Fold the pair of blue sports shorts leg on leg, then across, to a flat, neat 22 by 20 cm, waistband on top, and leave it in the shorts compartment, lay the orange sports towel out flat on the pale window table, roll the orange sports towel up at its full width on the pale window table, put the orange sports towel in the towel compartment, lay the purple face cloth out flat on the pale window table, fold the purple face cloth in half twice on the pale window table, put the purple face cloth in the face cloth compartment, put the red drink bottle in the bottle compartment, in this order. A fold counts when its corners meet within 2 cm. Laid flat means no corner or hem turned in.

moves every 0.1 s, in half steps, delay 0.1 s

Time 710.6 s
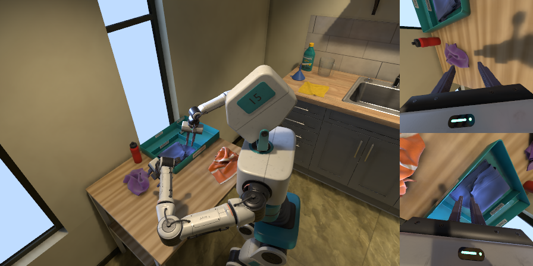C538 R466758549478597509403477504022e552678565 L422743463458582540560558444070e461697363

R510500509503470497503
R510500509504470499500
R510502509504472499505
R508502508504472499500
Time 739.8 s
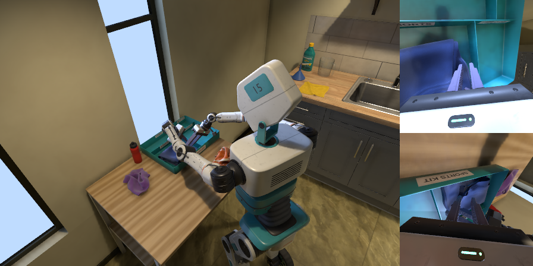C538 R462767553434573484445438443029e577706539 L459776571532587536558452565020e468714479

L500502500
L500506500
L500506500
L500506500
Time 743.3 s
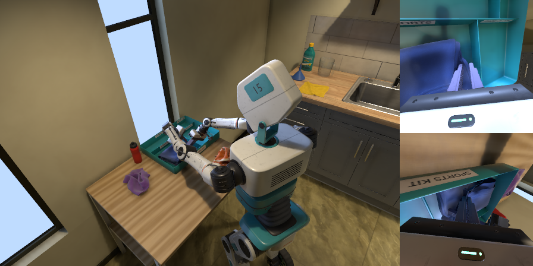C538 R455776552434573484445438444004e565712529 L459779571532587536558452565020e470713480

R508494492
R510494490
R511496488500500500500
R509498488
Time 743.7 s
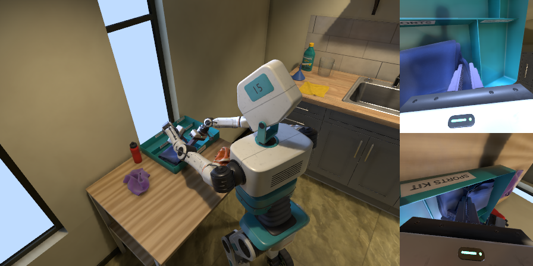C538 R457775550434573484445438444004e569711533 L459779571532587536558452565020e470713480

R510500490
R510500490
R511502488
R512502491
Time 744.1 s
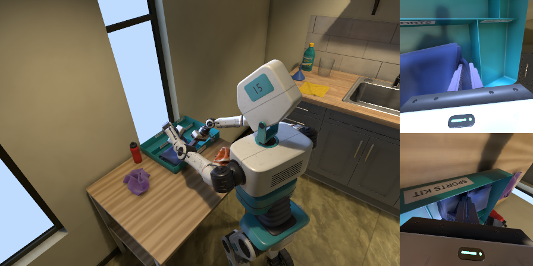C538 R459774548434573484445438444004e574710536 L459779571532587536558451565020e470713480

R510502490
R508502494
hold
hold
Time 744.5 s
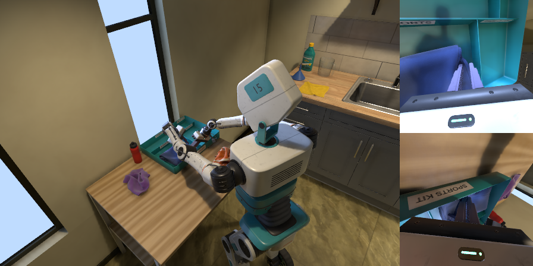C538 R461775546434573484445438444004e577709538 L459779571532587536558451565020e470713480

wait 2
R502504500
R504508501
R503510503
R503508503
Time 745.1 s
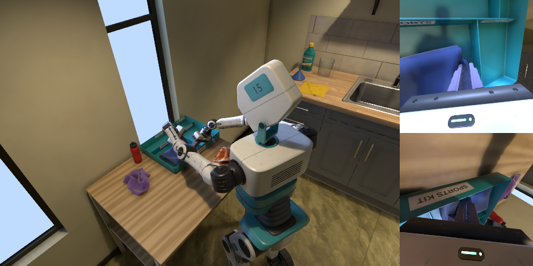C538 R462775546434573484445438444004e577710539 L459779571532587536558451565020e470713480

hold
hold
hold
R499498498500500500515
R497496497
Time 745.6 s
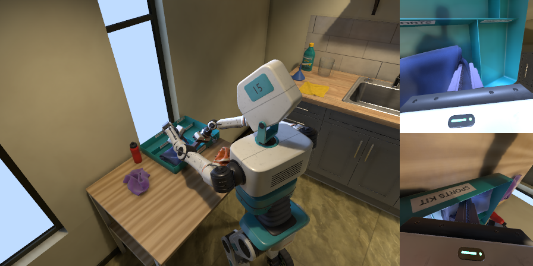C538 R462776546434573484445438444004e578711539 L459779571532587536558451565020e470713480

hold
hold
hold
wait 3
R508496508
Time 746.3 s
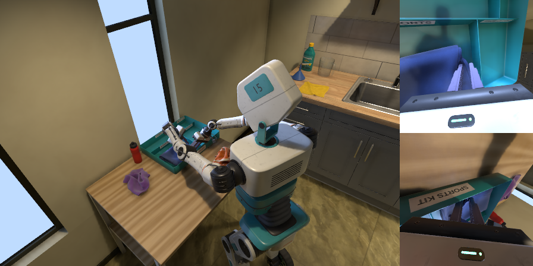C538 R462776546434573484445438444019e577710539 L459779571532587536558451565020e470713480

R516492518
R519488523
R519486517
R519484515
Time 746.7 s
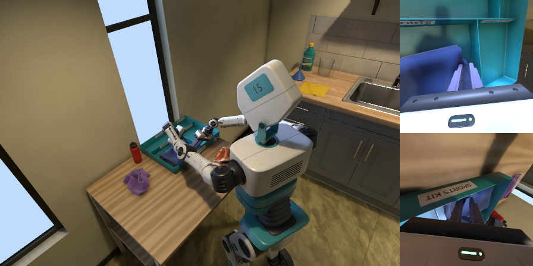C538 R465774549433573484445438443019e580709540 L459779571532587536558451565020e470713480

R517482514
R516476512
R514476511
R507486506
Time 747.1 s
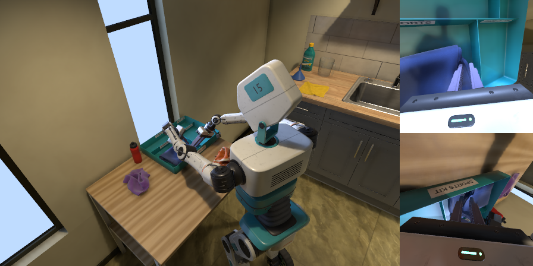C538 R468770552434573484445438444019e585707543 L459779571532587536558451565020e470713480

R502496500
R500500500
hold
hold
